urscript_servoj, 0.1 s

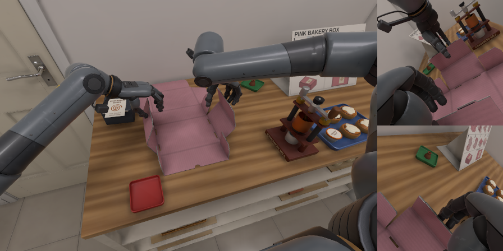R joints 91 72 -94 113 77 -93 135, 575 -271 1014, -3 13 -99, 24 -96 -13, 72, tips 17 2 124, 28 91 125, 6 91 124, -17 91 121. L joints 52 39 -40 101 84 -61 -22, 586 -30 1017, 5 -24 -97, -21 95 -24, 36, tips 17 -21 124, 26 -73 125, 6 -73 124, -15 -74 121. Torso joints 666. Base. Head -17 47. Camera 127 -23 1420, 65 -19 -73, -29 -96 0
servoj([1.5886, 1.2639, -1.6350, 1.9694, 1.3495, -1.6241, 2.3539]) # right
rq_move(63) # right
set_thumb([0.017, 0.002, 0.124]) # right
set_index([0.028, 0.091, 0.125]) # right
set_middle([0.006, 0.091, 0.124]) # right
set_ring([-0.017, 0.091, 0.121]) # right
servoj([0.9017, 0.6772, -0.7014, 1.7585, 1.4621, -1.0704, -0.3859]) # left
rq_move(161) # left
set_thumb([0.017, -0.021, 0.124]) # left
set_index([0.026, -0.073, 0.125]) # left
set_middle([0.006, -0.073, 0.124]) # left
set_ring([-0.015, -0.074, 0.121]) # left
set_torso([0.666])
set_base([0.000, 0.000, 0.0000])
set_head([-0.2902, 0.8240])

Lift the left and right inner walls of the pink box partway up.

servoj([1.5931, 1.3175, -1.6620, 1.9642, 1.3568, -1.5678, 2.2983]) # right
rq_move(65) # right
set_index([0.028, 0.089, 0.125]) # right
set_middle([0.006, 0.092, 0.124]) # right
set_ring([-0.016, 0.091, 0.121]) # right
servoj([0.8579, 0.7287, -0.6696, 1.7826, 1.5157, -1.0522, -0.4383]) # left
rq_move(164) # left
set_thumb([0.017, -0.023, 0.124]) # left
set_index([0.026, -0.074, 0.125]) # left
set_middle([0.006, -0.074, 0.125]) # left
set_base([0.000, 0.000, 0.0003])
set_head([-0.2885, 0.8243])
